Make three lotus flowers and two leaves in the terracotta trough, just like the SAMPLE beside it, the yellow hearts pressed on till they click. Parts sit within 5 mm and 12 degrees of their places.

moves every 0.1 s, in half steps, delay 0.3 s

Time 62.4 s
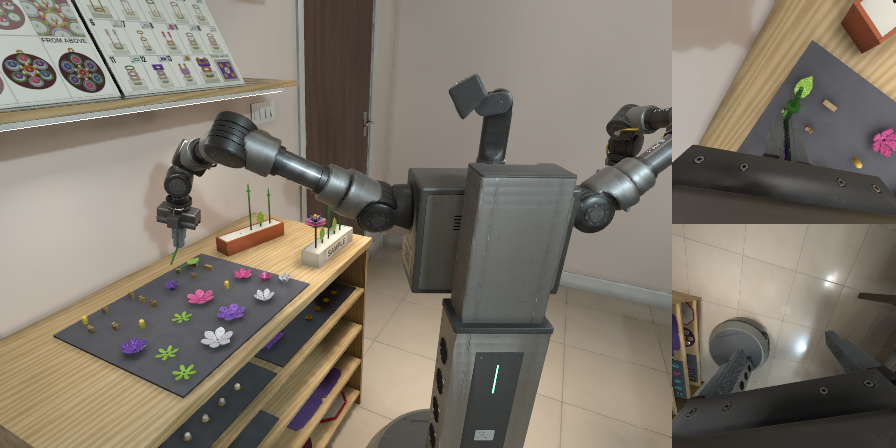C523 R719622567500600500600500499110e728537507 L383640540482596519598520492004e439551485

L544486574538488495500
L546486574538488495500
L546486574538488495500
L546486574538488495500
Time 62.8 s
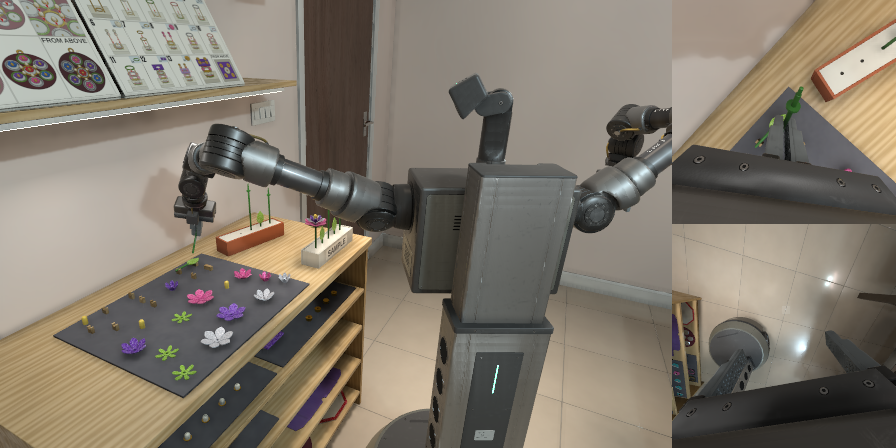C523 R719622567500600500600500499110e728537507 L393637555482589543598517507004e438556476

L543486571538488495500
L541486567536488495500
L537492560534490496500
L527504542524494497500
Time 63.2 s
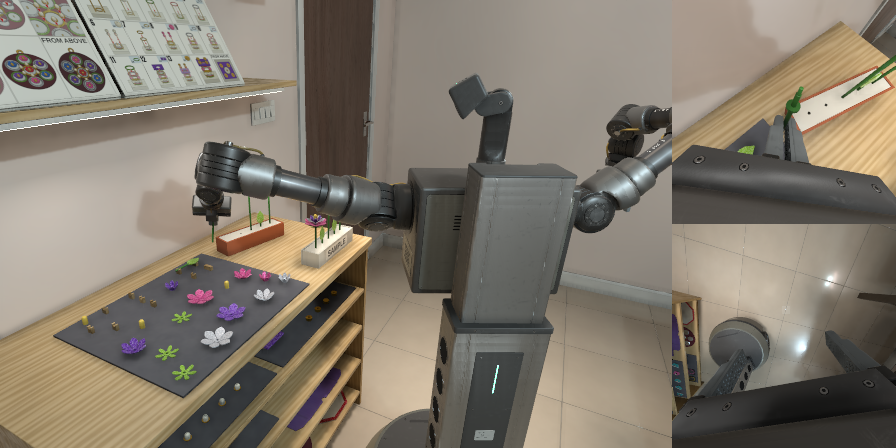C523 R719622567500600500600500499110e728537507 L402634570480575563598510519004e437564470

L516516524514496498500
L507516510506498500500
hold
hold
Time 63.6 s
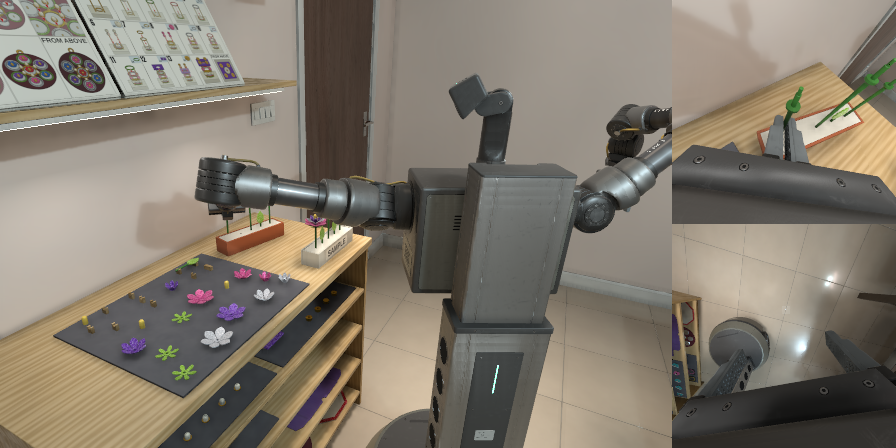C523 R719622567500600500600500499110e728537507 L409633582478560577596501527004e435571470

hold
hold
hold
L500504500
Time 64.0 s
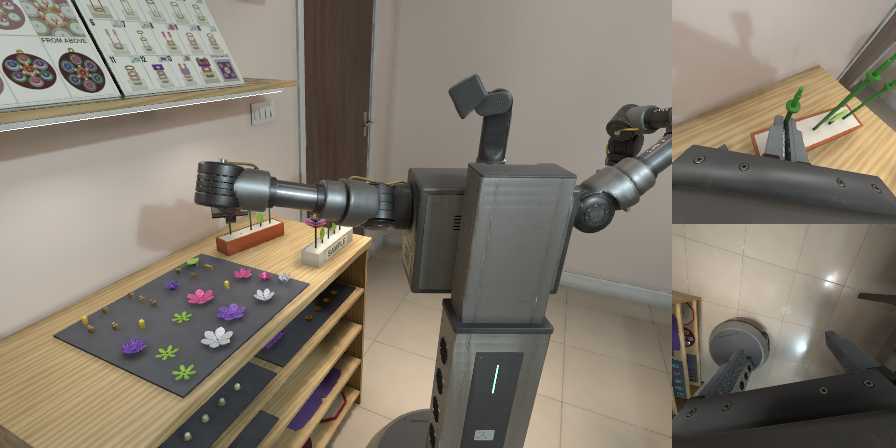C523 R719622567500600500600500499110e728537507 L410635583477558578596500528004e434572471

L499508498
L499512498
L499512498502500499500
L500512500
L500512500
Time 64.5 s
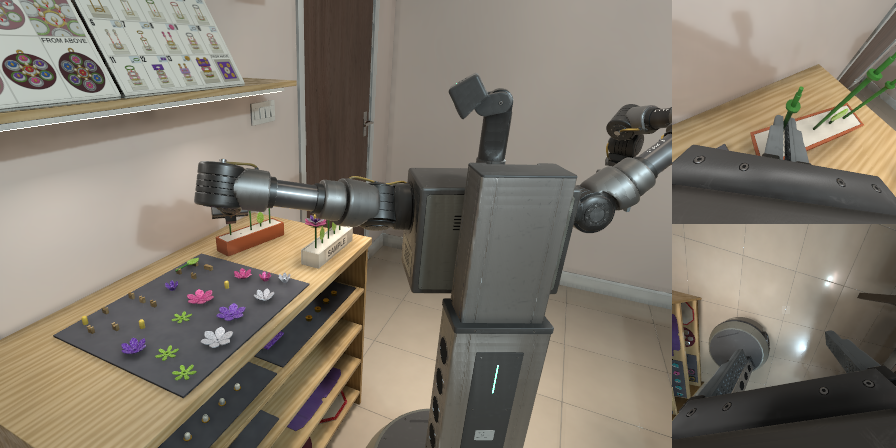C523 R719622567500600500600500499110e728537507 L410636583477558578596500528004e434573471

L500512500
L501514502
L500512500
L500512500
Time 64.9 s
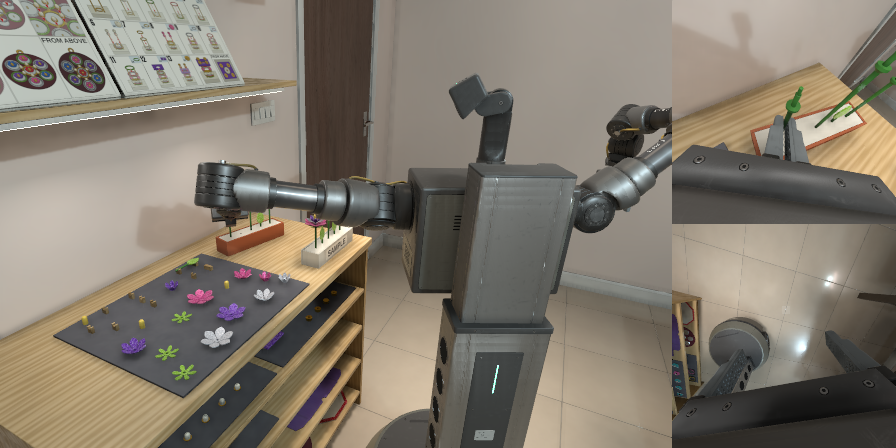C523 R719622567500600500600500499110e728537507 L410638583477557579596500528004e434573471

L500512500
L500512500
L500512500
L500512500
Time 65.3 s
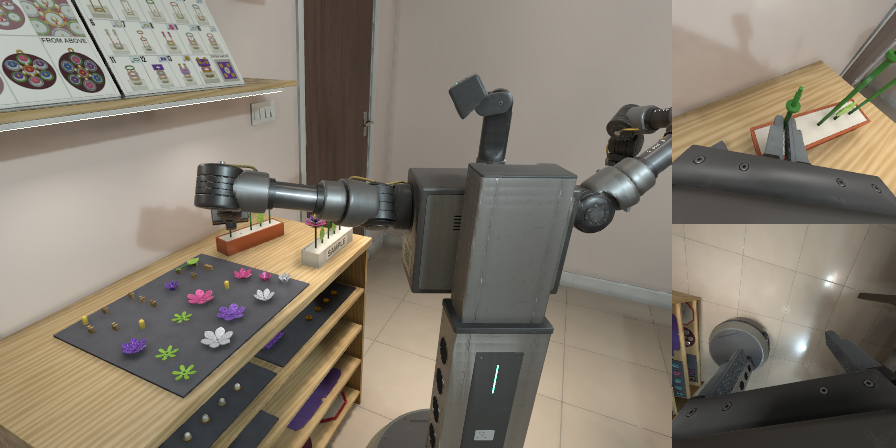C523 R719622567500600500600500499110e728537507 L410641583477557579596500528004e434574472

L500512500
L500512500
L500512500
L500512500
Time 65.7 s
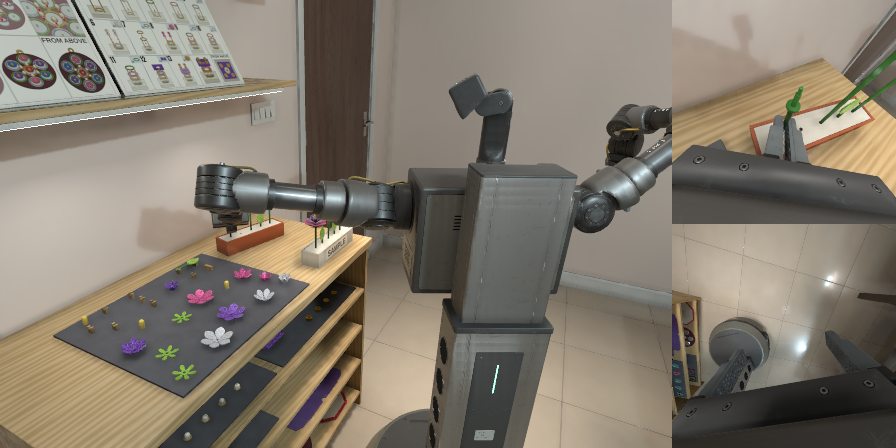C523 R719622567500600500600500499110e728537507 L410643583477557579596500528004e433575473

L500512500
L500512500
L500510500
L500500500
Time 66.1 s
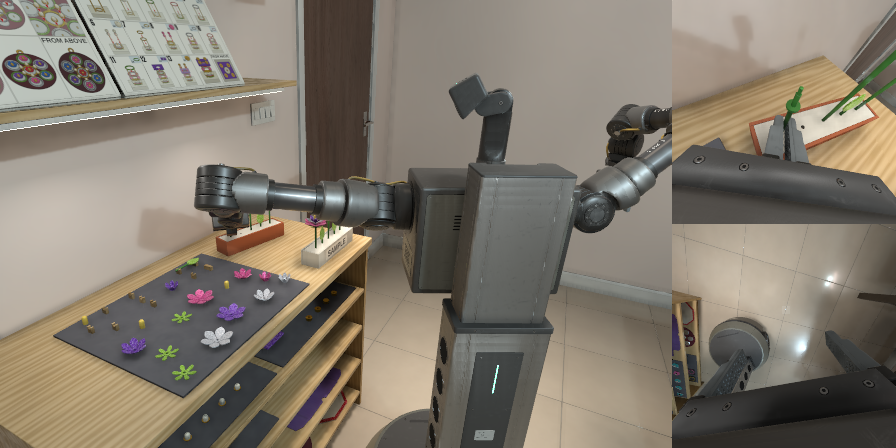C523 R719622567500600500600500499110e728537507 L410646583477557579596500528004e433576473

hold
hold
hold
hold
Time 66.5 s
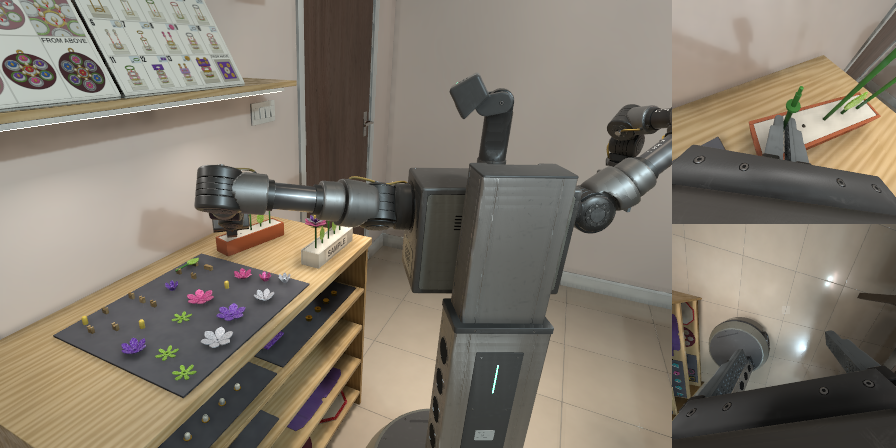C523 R719622567500600500600500499110e728537507 L410647583477557579596500528004e433576474

hold
L501500502500500500517
hold
hold
hold
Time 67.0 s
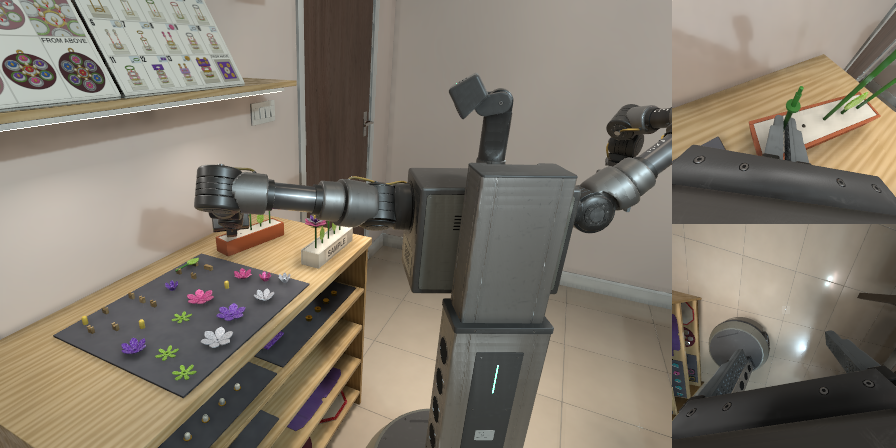C523 R719622567500600500600500499110e728537507 L410647583477557579596500528004e433576474

hold
hold
L500494494
L506484477
